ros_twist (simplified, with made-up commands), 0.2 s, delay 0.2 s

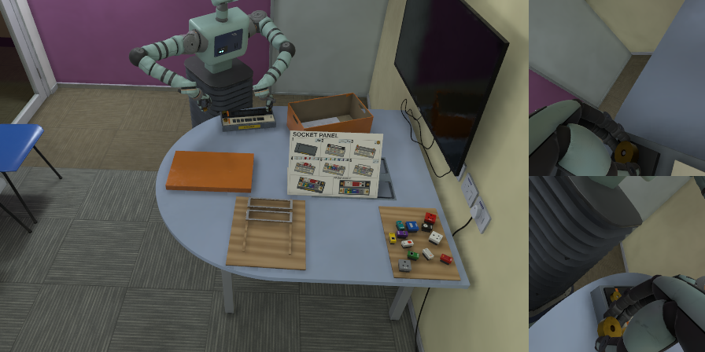R 321 -301 131, 0 0 -100, -18 98 0, 16, tips 13 24 104, 20 53 106, 5 53 105. L 434 47 60, 0 0 -100, 54 -84 0, 21, tips 13 -21 105, 21 -54 106, 6 -55 106. Base. Camera 2024 -1199 1419, -58 45 -68, 60 80 2

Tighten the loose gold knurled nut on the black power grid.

right_twist: {linear: {x: 0.000, y: 0.000, z: 0.000}, angular: {x: 0.00, y: 0.00, z: 0.00}}
right_gripper: {position: 0.001}
right_thumb: {thumb_x: 0.007, thumb_y: 0.000, thumb_z: 0.004}
right_index: {index_x: 0.000, index_y: 0.000, index_z: 0.000}
right_middle: {middle_x: 0.000, middle_y: 0.000, middle_z: 0.000}
left_twist: {linear: {x: 0.000, y: 0.000, z: 0.000}, angular: {x: 0.00, y: 0.00, z: 0.00}}
left_gripper: {position: 0.003}
left_thumb: {thumb_x: 0.005, thumb_y: -0.088, thumb_z: -0.024}
left_index: {index_x: -0.004, index_y: 0.046, index_z: -0.017}
left_middle: {middle_x: -0.005, middle_y: 0.014, middle_z: -0.018}
cmd_vel: {linear: {x: 0.000, y: 0.000}, angular: {z: 0.00}}
